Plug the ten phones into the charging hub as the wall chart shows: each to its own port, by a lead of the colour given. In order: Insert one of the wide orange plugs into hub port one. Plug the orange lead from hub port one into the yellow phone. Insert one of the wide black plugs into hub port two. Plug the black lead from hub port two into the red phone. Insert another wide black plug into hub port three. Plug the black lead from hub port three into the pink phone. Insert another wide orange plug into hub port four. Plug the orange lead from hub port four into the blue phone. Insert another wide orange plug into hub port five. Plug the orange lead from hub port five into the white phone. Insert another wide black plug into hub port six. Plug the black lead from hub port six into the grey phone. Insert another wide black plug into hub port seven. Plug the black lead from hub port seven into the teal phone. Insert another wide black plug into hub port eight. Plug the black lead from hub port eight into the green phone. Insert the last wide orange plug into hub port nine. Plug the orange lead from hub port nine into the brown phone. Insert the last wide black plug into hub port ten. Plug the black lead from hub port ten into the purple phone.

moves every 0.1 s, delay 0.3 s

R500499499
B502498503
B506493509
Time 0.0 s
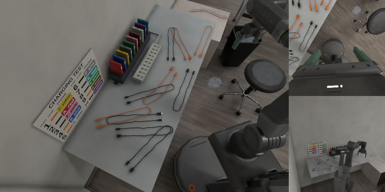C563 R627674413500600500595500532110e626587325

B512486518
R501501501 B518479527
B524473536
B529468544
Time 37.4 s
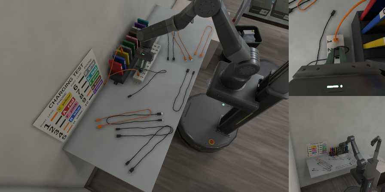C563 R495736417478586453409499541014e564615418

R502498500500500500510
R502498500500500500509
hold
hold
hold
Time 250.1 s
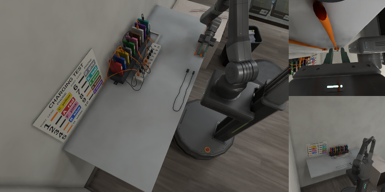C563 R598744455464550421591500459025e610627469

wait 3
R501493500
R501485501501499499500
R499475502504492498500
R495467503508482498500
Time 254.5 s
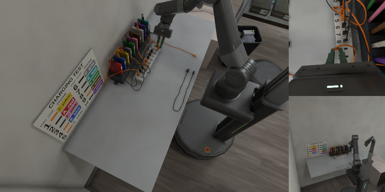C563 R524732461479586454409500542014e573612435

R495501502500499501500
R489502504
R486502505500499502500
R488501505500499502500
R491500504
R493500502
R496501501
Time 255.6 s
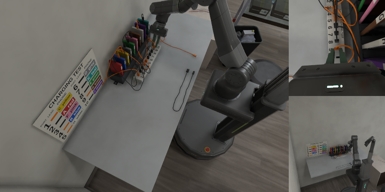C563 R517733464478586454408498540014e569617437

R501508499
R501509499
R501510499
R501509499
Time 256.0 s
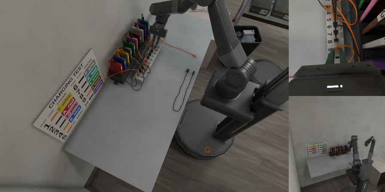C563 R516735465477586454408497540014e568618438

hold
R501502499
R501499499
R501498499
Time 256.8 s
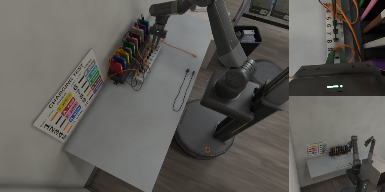C563 R516736465477586454408498540014e568619438

hold
hold
hold
hold
R502496501
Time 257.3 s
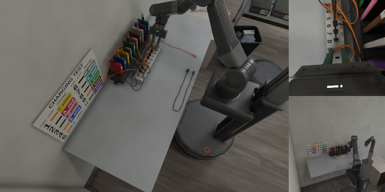C563 R516736465477586454408498540024e568618438

R503490504499500498500
R505479510502500496500
R507467516507500495500
R513461516516502493500
R520462512526505488500
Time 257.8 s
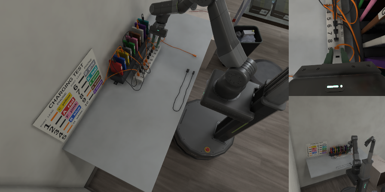C563 R517734466479586453408499540023e568618438

R529471504528513485500
R539485494524523486500
R545495488515531490508
R546499486506537495500
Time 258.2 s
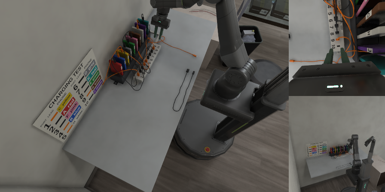C563 R523719472489596475410501544023e576607427

R545500487502540499500
R544500488501540500500
R542500489501538496500
R539500492501536488500
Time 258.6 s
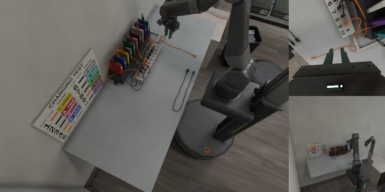C563 R541715468500600500438500579023e586596414

R534503494501532480500
R529506496499527472500
R525510496496523467500
R523513497493521466500
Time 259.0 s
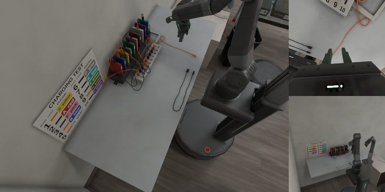C563 R559715464508600500492500600031e594592410

R522515497490519466500
R523517497487519466500
R523521495487517471500
R523524494489513479500
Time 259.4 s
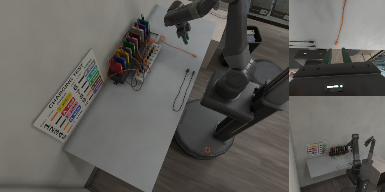C563 R571719462549586485530500595031e580601421

R520523493493508488500
R514520493497503495500
R508514494
R505508496
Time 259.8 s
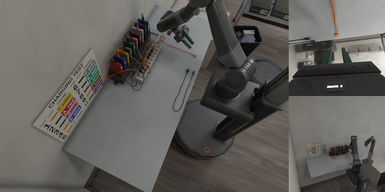C563 R580728460572554456553500585031e566621440

R503505498
hold
hold
hold
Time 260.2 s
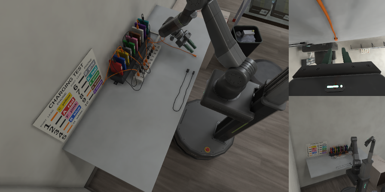C563 R585735458573549452555500584031e564627444

R502503498500500500489
R503507497
R504510496
R505513495500500501500
R506513495
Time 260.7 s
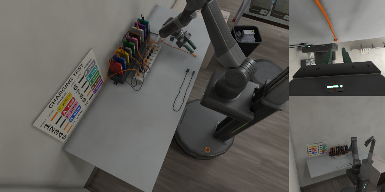C563 R585736458573550452555500584031e563627444

R505510496
R504507497
R503504498
R502502498
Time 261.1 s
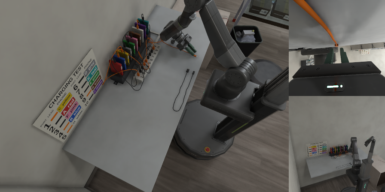C563 R587742456572550452555500584020e562630446

hold
hold
R500499499500500500479
hold
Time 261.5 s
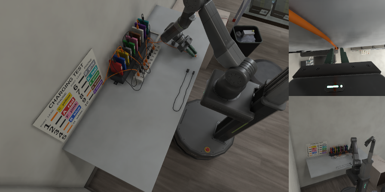C563 R588744456572550452555500584020e561631446

hold
hold
hold
hold
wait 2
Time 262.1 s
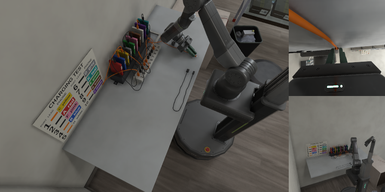C563 R588744456572550452555500584011e561631446

R499493500
R497485501501499502500
R493474501505496508500
R489466501509493514500
R481468500512489523500
R472474500514486530500
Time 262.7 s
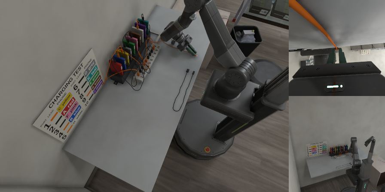C563 R587741456572551453554501584010e562629445

R468478499514485533500
R468480499512484535500
R467480499509482535500
R464478499506480533500
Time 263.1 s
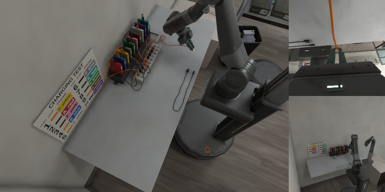C563 R579728457556579475540500592010e575607427

R457475499502475524500
R451472499500469514500
R446470498500466506500
R445469498500465502500
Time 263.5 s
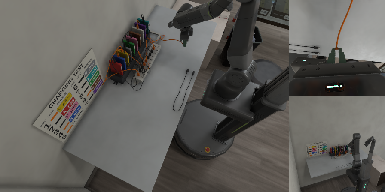C563 R563719457513599498513500599010e594592409

R445469499498465503500
R446469499496465505500
R447469499491467511500
R448472499484470517500
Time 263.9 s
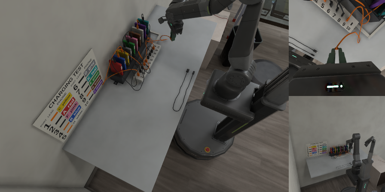C563 R540706457500600501464499593010e594591405

R453484502478474518500
R457498505477477515500
R465510509483484511500
R474516510490491506500
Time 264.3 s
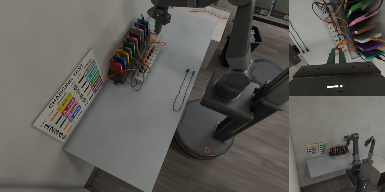C563 R516692456487598484423500564010e586595409

R480513509495496502500
R482507508
R486503505
R492501502
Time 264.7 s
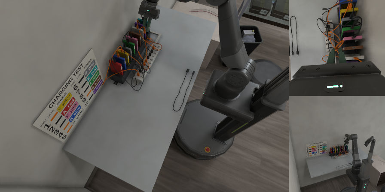C563 R500695460480588456409500542010e573607424

R497500501
hold
hold
R501499499500500501500
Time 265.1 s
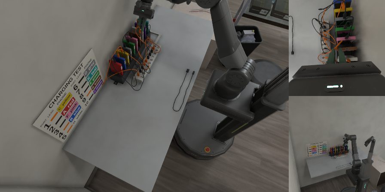C563 R494697463480587455409500541010e567612427

hold
hold
hold
hold
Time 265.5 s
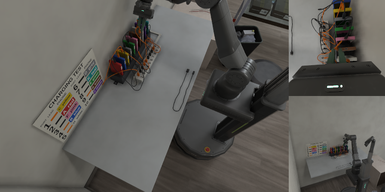C563 R494697463479587455409499541010e567612427

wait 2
R494501503
R488503506
R486503506
R487501505500501500500
R490500504
R493500503
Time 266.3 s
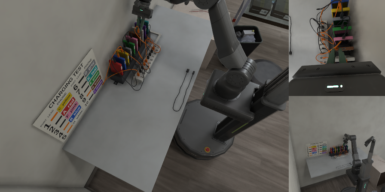C563 R491698465479587455409500541010e565615429

R497501501
R499502500
R500503499
R500504499
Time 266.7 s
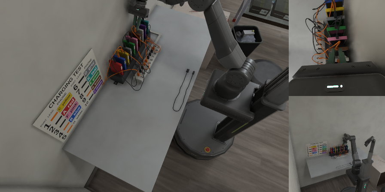C563 R486699467479587455409500542010e562619431

R501506499
R501508500
R501510499500500500500
R501511499
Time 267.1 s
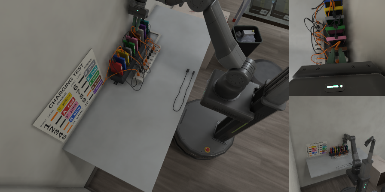C563 R485700467479587455409500542010e561619431

hold
hold
R501503499
R501499499
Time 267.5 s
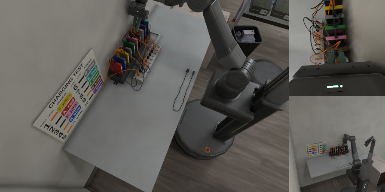C563 R485702467478586454409499541010e561620432

hold
hold
R501498499
hold
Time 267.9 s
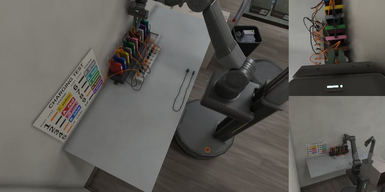C563 R485702467479586454409500542010e561620432

hold
hold
R501499499500500500510
R501499499500500500509
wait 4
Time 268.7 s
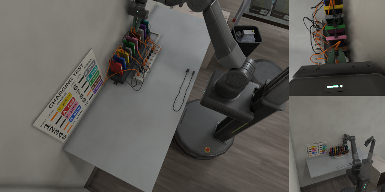C563 R485702467479587455409500542010e561620431

R502495502
R503489505
R506478510500500499500
R509466515501500499500
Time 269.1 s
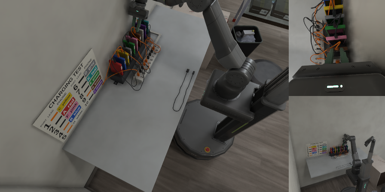C563 R485701467479587455409500542019e561620431

R511458518505500498500
R513456518510500496500
R521461508514500494500
R534471490517500492500
